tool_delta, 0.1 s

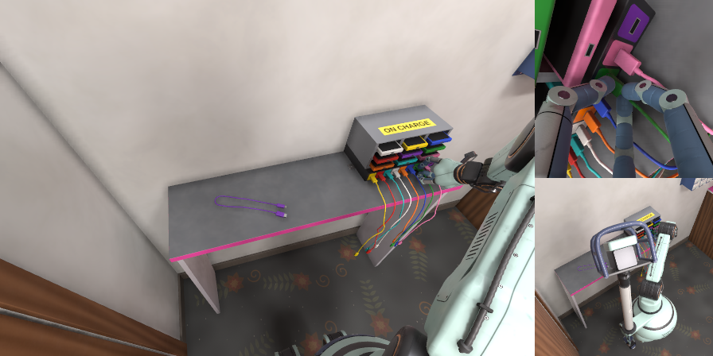R 560 652 574, -14 73 67, 19 69 -70, 5, tips 0 -20 149, 6 3 144, -5 3 144. Base. Head -15 50. Camera 1524, 0 76 64, 100 0 0

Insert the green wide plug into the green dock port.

R499494509500500500502t500501500i487487489m509494495 B500500500
